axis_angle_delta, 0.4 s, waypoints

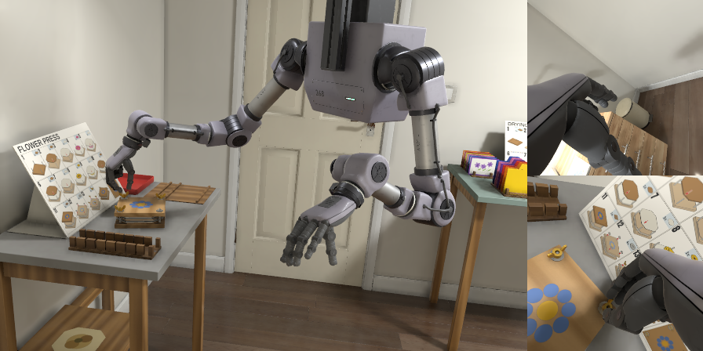R 501 -517 96, -21 3 -98, 96 -19 -21, 13, tips 15 33 124, 22 61 125, 5 61 125, -11 40 66, -27 37 59. L 419 324 179, 23 18 -96, -97 9 -22, 96, tips 15 12 123, 26 -105 124, 5 -106 125, -16 -106 122, -40 -102 103. Base. Camera 1037 985 606, -57 -77 -28, -81 58 6

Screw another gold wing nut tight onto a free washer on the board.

right position: -0.4 0.0 0.1; rotation: 0.02 0.00 1.00 48.0; thumb: 0.0 -0.1 0.0; index: 0.0 0.0 0.0; middle: 0.0 0.1 0.0; ring: 0.0 -0.1 -0.1; little: 0.0 0.0 -0.1
left position: 0.0 0.0 0.0; rotation: -0.97 -0.09 0.22 0.3
base: 0.0 0.0 0.0
